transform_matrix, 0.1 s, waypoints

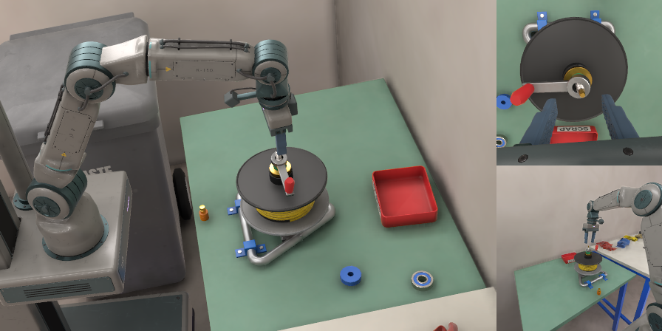R 582 -31 272, -2 11 -99, -16 98 11, 52. Camera 591 -1305 1379, -5 73 -68, 99 -5 -12
matrix: -0.987 -0.162 -0.016 0.582 -0.162 0.980 0.112 -0.031 -0.003 0.113 -0.994 0.272; gripper: 0.052

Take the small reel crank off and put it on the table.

matrix: -0.992 -0.128 -0.015 0.579 -0.129 0.984 0.123 -0.026 -0.001 0.124 -0.992 0.261
